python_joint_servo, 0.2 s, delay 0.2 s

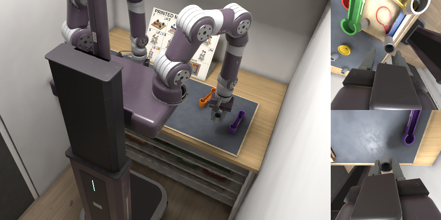R joints 33 25 61 93 -3 1 -41, 285 -337 120, 0 0 -100, 19 -98 0, 33. L joints -30 11 60 104 -4 5 -38, 278 63 178, 1 0 -100, -95 -32 -1, 56. Torso joints 849. Base. Camera -679 -491 1111, 64 27 -72, 45 -89 6
right.servo_j([0.580, 0.430, 1.063, 1.622, -0.061, 0.026, -0.712])
right.gripper.move(0.033)
left.servo_j([-0.523, 0.187, 1.047, 1.817, -0.064, 0.084, -0.657])
left.gripper.move(0.056)
torso.move(0.849)
base.move(0.000, 0.000, 0.000)

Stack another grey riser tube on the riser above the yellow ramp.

right.servo_j([0.242, 0.372, 0.900, 1.838, -0.037, 0.039, -0.406])
right.gripper.move(0.023)
left.servo_j([-0.141, 0.209, 1.088, 1.785, 0.011, 0.059, -0.929])
torso.move(0.844)
